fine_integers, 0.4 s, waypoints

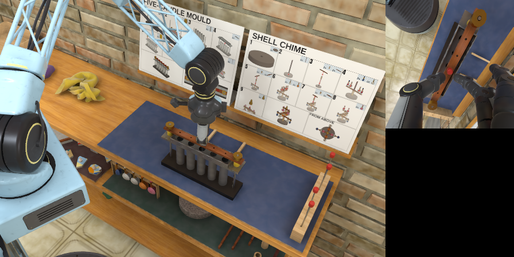R 605 -29 219, 6 4 -100, 70 72 7, 17, tips 0 -22 176, 30 98 175, 0 19 178, -30 105 172. Camera 79 -702 1078, 42 58 -70, 82 -57 1
60512,-2866,21882,11653,28666,876,1733,0,-2176,17561,3034,9769,17455,0,1887,17805,-3034,10524,17212

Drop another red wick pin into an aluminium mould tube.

67653,-16986,24207,10197,29428,501,3266,0,-2901,17560,3034,12332,15781,0,2733,17810,-3034,12454,15679
